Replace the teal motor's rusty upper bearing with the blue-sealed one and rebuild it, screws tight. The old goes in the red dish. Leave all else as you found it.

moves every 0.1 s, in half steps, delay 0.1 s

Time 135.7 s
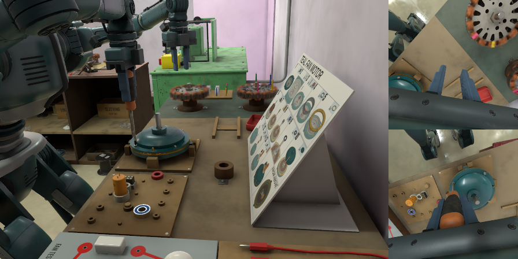C522 R457553442500600498491502600029e446496369 L488551526500600500589500545030e437517576

R500500500501394501500
R500494500
R500490500503498500500
R500492500501556499500e491478497
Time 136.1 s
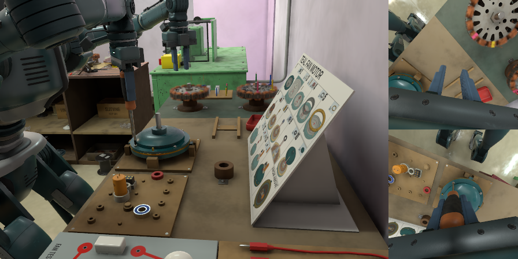C522 R457552442499600500465500594029e447499368 L488551526500600500589500545030e437517576

R500496500500594500500e490470502
R500500500499610501500
R501500501500612500500
R501500501500612500500e489470503
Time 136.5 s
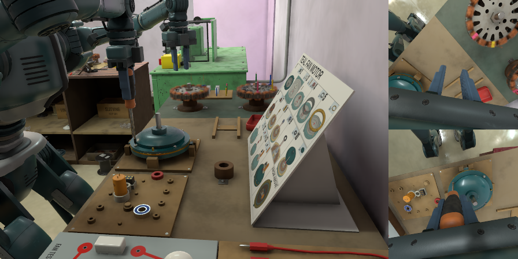C522 R457552442500600499543501590029e445494369 L488551526500600500589500545030e437516576

R500500500500612500500
R500498500500614500500
R500500500500614500500e486468506
R500500500499614499500
